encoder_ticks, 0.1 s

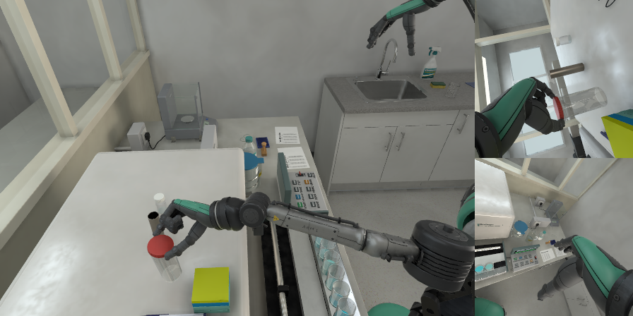R joints 147 -11 -92 21 -77 106 -147, 429 25 1668, 0 0 -100, 100 0 0, 96, tips 15 -12 123, 21 106 124, 4 106 125, -13 107 122, -28 104 102. L joints -34 114 26 52 89 -27 -44, 534 781 1411, 22 85 -48, -97 21 -7, 33, tips 14 -13 125, 15 -78 126, 6 -44 68, -10 -41 60, -21 -40 54. Torso joints 454. Camera 118 945 1930, 59 -56 -59, -71 -71 -4
3725,1926,1000,2286,1172,3257,377,96,15,-12,123,21,106,124,4,106,125,-13,107,122,-28,104,102,1659,3349,2347,2635,3060,1744,1552,33,14,-13,125,15,-78,126,6,-44,68,-10,-41,60,-21,-40,54,454

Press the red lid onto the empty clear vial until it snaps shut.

3725,1926,1000,2287,1172,3258,378,96,15,-12,123,21,106,124,4,106,125,-13,107,122,-28,104,102,1630,3360,2378,2600,3130,1716,1484,31,15,-14,125,15,-78,126,6,-44,68,-10,-41,59,-21,-41,54,454
